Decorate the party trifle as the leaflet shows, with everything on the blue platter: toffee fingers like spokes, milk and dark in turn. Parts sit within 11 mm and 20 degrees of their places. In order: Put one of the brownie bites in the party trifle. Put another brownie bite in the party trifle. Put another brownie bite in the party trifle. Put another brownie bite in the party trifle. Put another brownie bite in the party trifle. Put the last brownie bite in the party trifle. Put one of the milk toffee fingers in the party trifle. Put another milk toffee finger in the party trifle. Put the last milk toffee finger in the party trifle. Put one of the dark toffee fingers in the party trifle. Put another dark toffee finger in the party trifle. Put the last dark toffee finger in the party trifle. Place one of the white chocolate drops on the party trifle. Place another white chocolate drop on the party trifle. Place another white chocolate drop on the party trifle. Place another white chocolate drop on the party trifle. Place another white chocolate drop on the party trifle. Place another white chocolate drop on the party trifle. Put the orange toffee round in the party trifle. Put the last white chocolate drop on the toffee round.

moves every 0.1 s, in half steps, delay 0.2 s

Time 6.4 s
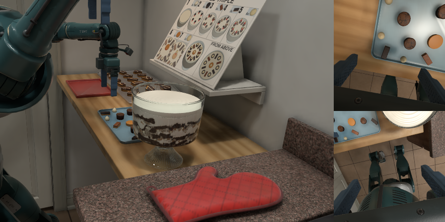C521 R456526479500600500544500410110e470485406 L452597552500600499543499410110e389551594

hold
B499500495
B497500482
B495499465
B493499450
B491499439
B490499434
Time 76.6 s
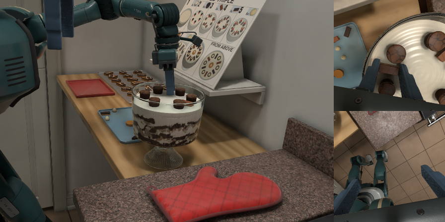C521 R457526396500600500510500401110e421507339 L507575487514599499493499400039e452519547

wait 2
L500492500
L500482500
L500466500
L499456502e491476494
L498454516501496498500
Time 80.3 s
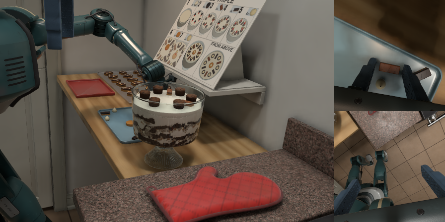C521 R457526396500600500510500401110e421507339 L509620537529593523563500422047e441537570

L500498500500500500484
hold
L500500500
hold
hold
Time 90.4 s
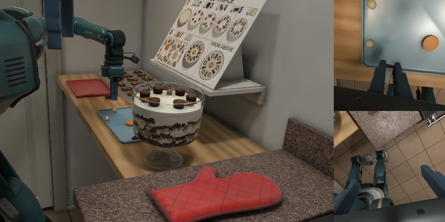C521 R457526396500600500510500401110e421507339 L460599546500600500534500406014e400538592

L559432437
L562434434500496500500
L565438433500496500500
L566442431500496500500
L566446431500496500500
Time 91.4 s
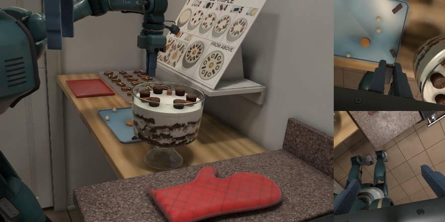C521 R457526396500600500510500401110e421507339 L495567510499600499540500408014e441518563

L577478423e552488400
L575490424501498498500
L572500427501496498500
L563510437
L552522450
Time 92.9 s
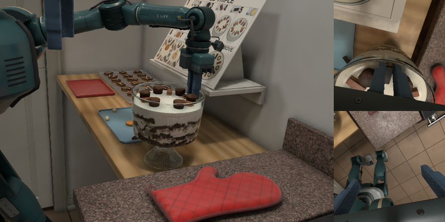C521 R457526396500600500510500401110e421507339 L523575481500600500544500410014e460524524

L500502500500500500505
hold
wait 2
L500496500
L499488502
L499474502
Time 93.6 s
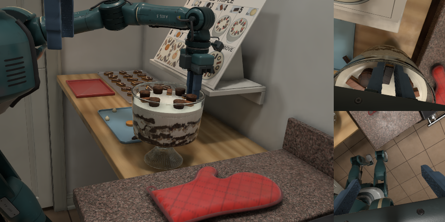C521 R457526396500600500510500401110e421507339 L523575481500600500544500410019e460524524

L500458500
L491450505501502498500
L479452520501506498500
L465460536501512496523
L453468548501516496500
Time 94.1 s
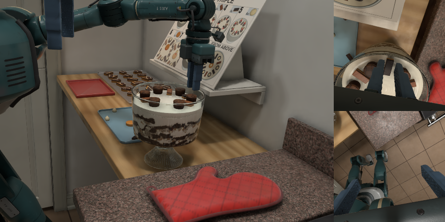C521 R457526396500600501510501401110e421507339 L521566482501600500542500409019e458519526

L444478555501520496500e463472589
L438488559502522494500
L434498560502524494500
L431510561501528492500
L435524556501530492500
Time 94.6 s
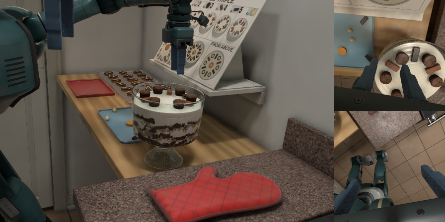C521 R457526396500600501510501401110e421507339 L507560496506600501526499404042e448514550

L437538551501530492500
L444552538500532494500
L451566526500532494500
L459578512501530492500e471532542
L465588501501530492500e478532534
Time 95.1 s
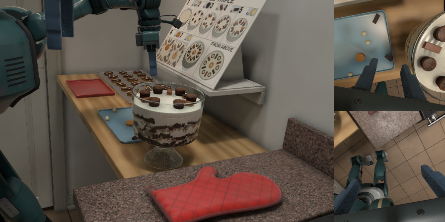C521 R457526396500600501510501401110e421507339 L491569509514599499498499400042e436520570

L474592494498528493500
L482596486498526493500
L486594482498524493500
L491588479498522495500
L494580478498520495500
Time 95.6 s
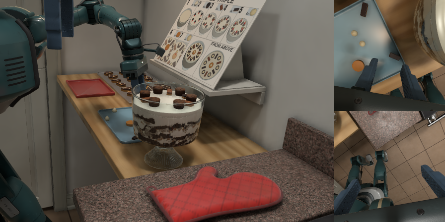C521 R457526396500600500510500401110e421507339 L483593508521598494472500404042e434531576

L497568480498516495500e513524494
L500548485497510497500
L500522494
L500504500500502500500
hold
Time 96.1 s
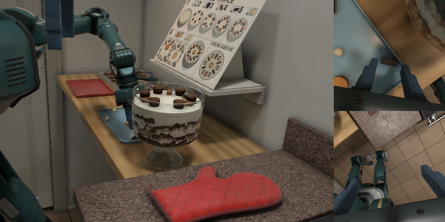C521 R457526396500600500510500400110e421507339 L482611503523597488459499409042e437537574

hold
L503518499
L505536498
L503538497
L503526497
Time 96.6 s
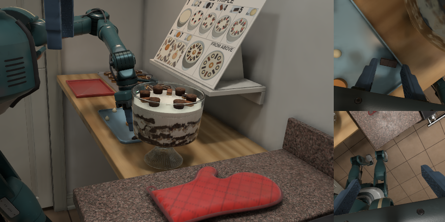C521 R457526396500600500510500401110e421507339 L482613503523597488458499409042e438539574

L503516499
hold
hold
hold
L500502500500500500490
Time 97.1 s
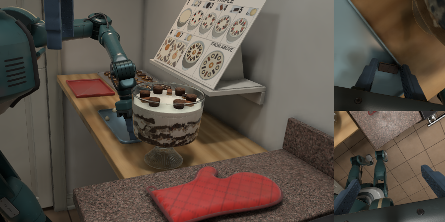C521 R457526396500600500510500401110e421507339 L483618502523597488458499409042e439541573

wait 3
L500502500
hold
hold
L499494502
L497484503
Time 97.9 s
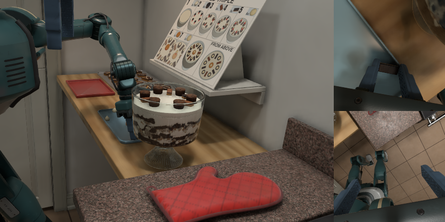C521 R457526396500600500510500401110e421507339 L483619502523597488458499409034e439541573

L495468502
L493456502
L492436503501498498500
L491416507501494498500
L489398506500490500500e477452510
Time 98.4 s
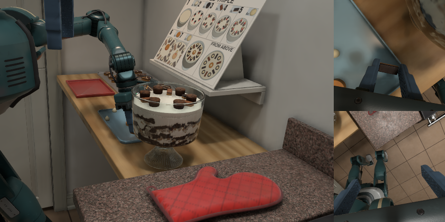C521 R457526396500600500510500401110e421507339 L481609503524596489459499409034e436537575

L490392503499488502500e481448503
L493390495500488500500e490450494
L498392488500486500500e497450486
L505394476500486500500e506444472
L514398465500484500500
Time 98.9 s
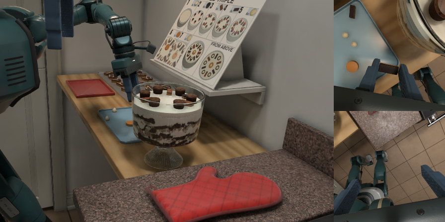C521 R457526396500600500510500401110e421507339 L479580503525596491469499405034e432524575

L525418447502484501500
L538434431500486500500
L547452418500488500500
L553466409500488500500
L555484403500488500500e549478397
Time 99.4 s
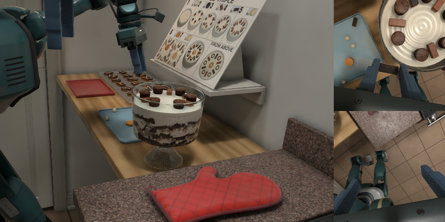C521 R457526396500600500510500401110e421507339 L487560488526596495482500402034e441511559

L556500406500488500500e544488399
L553512413498490499500e539502406
L550524421498492499500e534512412
L539534440
L528540455501498498500
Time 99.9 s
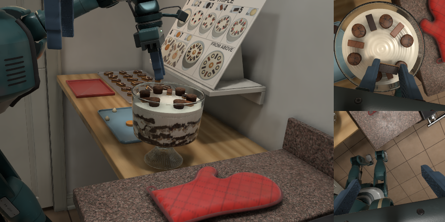C521 R457526396500600500510500401110e421507339 L501560464525597497492499400034e453510533

L517546479
L507548494
L500542500
L500528500
L500516500
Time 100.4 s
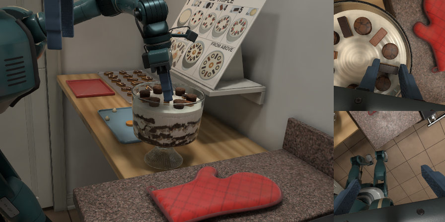C521 R457526396500600500510500401110e421507339 L505571458526597498493500400034e457515526

L499508502
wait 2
L502502501
hold
L502502501500500500507
L500502500
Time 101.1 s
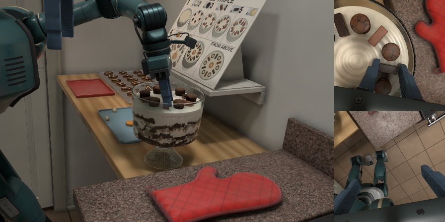C521 R457526396500600500510500401110e421507339 L505573458526597498493500400034e457516527

hold
hold
L500498500
L500492500
L498482499
L498468499
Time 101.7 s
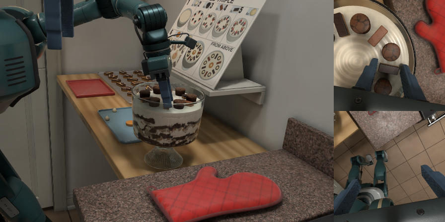C521 R457526396500600501510500401110e421507339 L505573458526597498493500400041e457516527

L499460504
L498456521
L497458540501502498488
L496462561499502497500
L493468577499502497500
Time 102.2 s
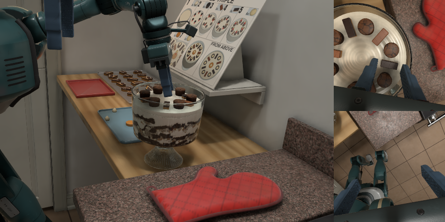C521 R457526396500600501510501401110e421507339 L505564461526596498493500400041e455512530

L493476590499504497500e467488579
L492484598500504496500e463496584
L490494603500504496500e459508589
L491506604501504496500
L493520600501504496500
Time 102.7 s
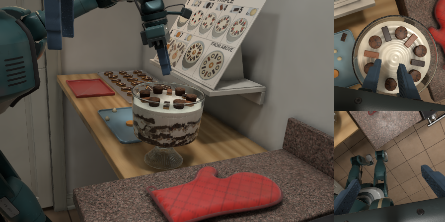C521 R457526396500600501510501401110e421507339 L503557483530595496489499401029e445511552

L492534596500504496500
L494552588500506496500
L496568580500506496500
L500584565e468544548
L503594553499504497500e475542537
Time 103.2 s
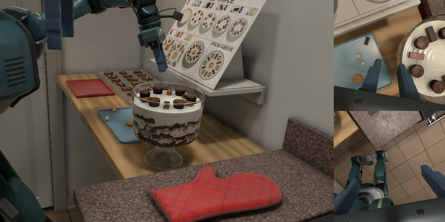C521 R457526396500600501510501401110e421507339 L501566508534594494484499401029e434521572

L506600539500506496500
L509606532501506496500
L514604525501504498500
L519598523499504497500
L525586518499506497500
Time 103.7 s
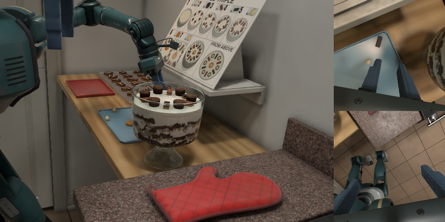C521 R457526396500600500510500401110e421507339 L502592520536593492480500402029e430533579

L530574516500506500500
L537550515500506500500e520518486
L541530516500504500500e518506486
L528512511e513502490
hold
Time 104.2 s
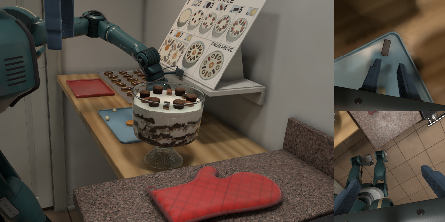C521 R457526396500600500510500401110e421507339 L510611525536593490475499403029e435540577

hold
hold
L503518499
L507536498500502500500
L506538500
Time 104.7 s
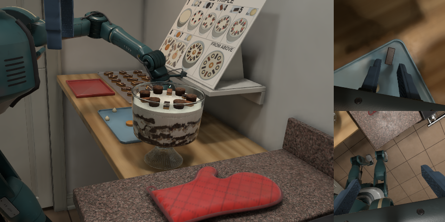C521 R457526396500600500510500401110e421507339 L513612526536593490475499403029e435541576

L504526500500500500481
L503516499
hold
L500504500
L500502500
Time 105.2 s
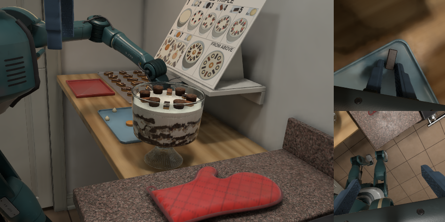C521 R457526396500600500510500401110e421507339 L514619526536593490474499403015e437544575

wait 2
L497494501
L495484502
L495468502
L489458500
L471458491501500498500
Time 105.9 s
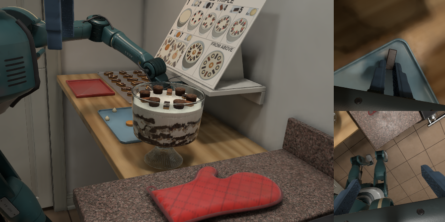C521 R457526396500600500510500401110e421507339 L513616526536593490474499403014e436542576

L452460481499502497500
L446450474499504497500
L449434471500506500500
L452420468500508500500e480462507
L456410465500510500500
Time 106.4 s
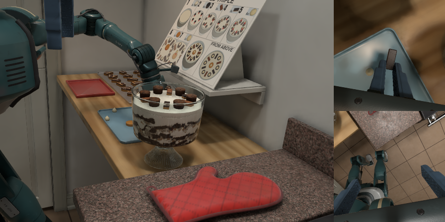C521 R457526396500600500510500401110e421507339 L502603521538592488472500404014e429537580

L461404463500512500500
L467402459499514502500
L471404454499514502500
L475410447500514500500
L482422441502516501500
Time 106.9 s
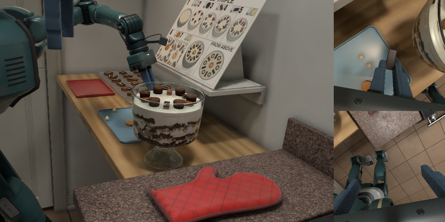C521 R457526396500600500510500401110e421507339 L492578511536592484462499408014e426527580

L487438439501516503500e527458465
L491454434499514502500e528462462
L495468431499512502500
L498486435500512500500
L499500442500510500500
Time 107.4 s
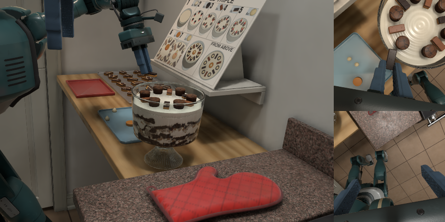C521 R457526396500600500510500400110e421507339 L488562494533593481450500414014e433517571

L501518453500508500500
L502528467500506500500
L501540481
L500546494
L500538500
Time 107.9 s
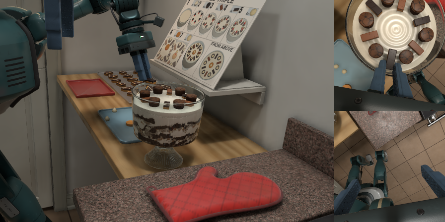C521 R457526396500600500510500401110e421507339 L488567483531593479444500417014e441517564

L499528502
L499516502e499500502
L500508500
hold
L500502500
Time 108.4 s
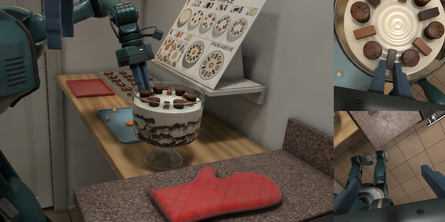C521 R457526396500600500510500401110e421507339 L488574483531593479444500417014e441519564

hold
hold
L500502500500500500510
L500502500500500500505
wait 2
L500496500
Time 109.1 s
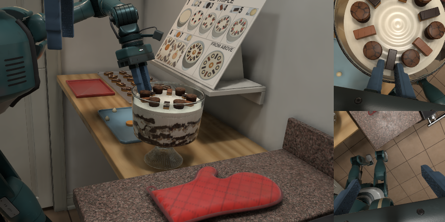C521 R457526396500600500510500401110e421507339 L488574483531593479444500417019e441520564

L497488501
L497474501
L500460500
L499456508499498502500
L495462524500494504500
L494474543504488506515
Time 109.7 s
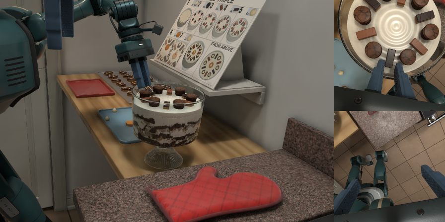C521 R457526396500600500510500401110e421507339 L488568483531593479444500417019e440517565

L493488557505484509500
L495504567506480511500e473500526
L496522571506478511500e475506527
L500540571506476513500e478516528
L503560570507474516500
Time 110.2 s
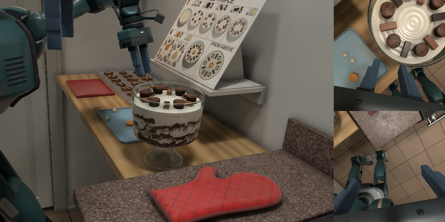C521 R457526396500600501510501401110e421507339 L487564497527595486456499410034e433517571

L508578568506472517500
L510588562505472515500
L512594558505472515500
L513598555504472517500e509534504
L514596546502474516500e513532499
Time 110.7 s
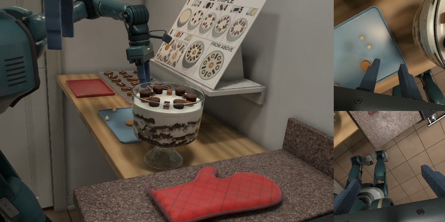C521 R457526396500600501510501401110e421507339 L488583515515599496480499402034e432526576

L514596540501476513500e517534496
L512588535502480512500
L512576530501484509500
L509554521500488506500
L503524508
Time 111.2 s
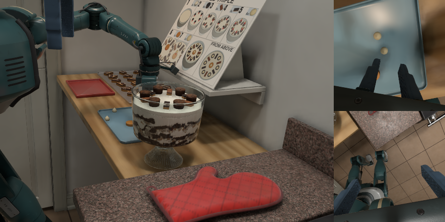C521 R457526396500600500510500401110e421507339 L492608526502600500502500400034e436535575

L500504500500498500500
hold
hold
L500518500
L500536500
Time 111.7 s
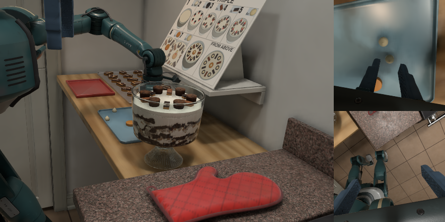C521 R457526396500600500510500401110e421507339 L492613528500600500506500400034e436537575

L500538500
L502526501500500500481
L500514500
L500508500
hold
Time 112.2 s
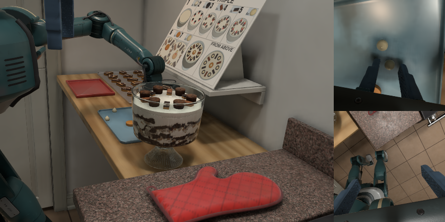C521 R457526396500600500510500401110e421507339 L493620528500600499506499400026e438540574

hold
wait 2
L500494500
L499484502
L499468502
L499454497
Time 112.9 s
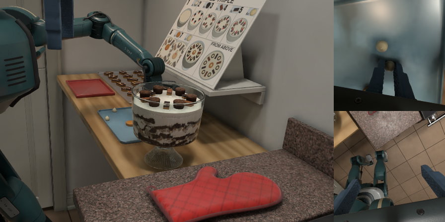C521 R457526396500600500510500401110e421507339 L492620528500600500506500400017e437539574

L501436492
L505424487e498462495
L508410480
L509402471
L509398465
